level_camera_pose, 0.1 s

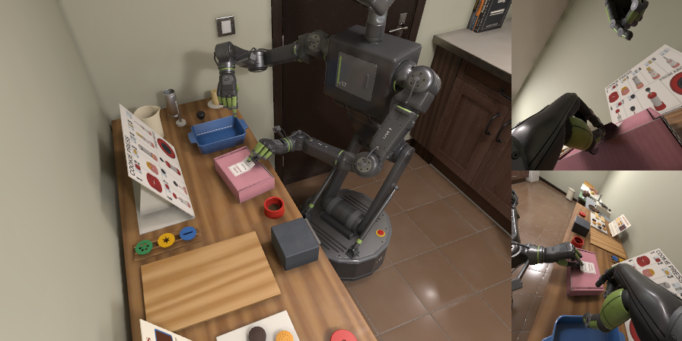R -121 752 1152, 7 99 -9, -2 -9 -100, 35, tips 15 12 125, 15 82 125, 6 43 74, -10 40 66, -21 39 60. L -67 869 985, -76 44 -48, 31 89 33, 0, tips 17 -38 123, 18 -49 125, 6 -45 63, -10 -43 56, -22 -42 51. Base. Camera 942, -4 68 73, 100 6 0
R470688538507599491498491400035t500500500i500500500m500500500r500500500l500500500 L483717496424544452531589533000t500500500i500500500m500500500r500500500l500500500 B500500500

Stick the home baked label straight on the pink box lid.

Rm499500500 L483717496427551455538585536000t500498500i500502500
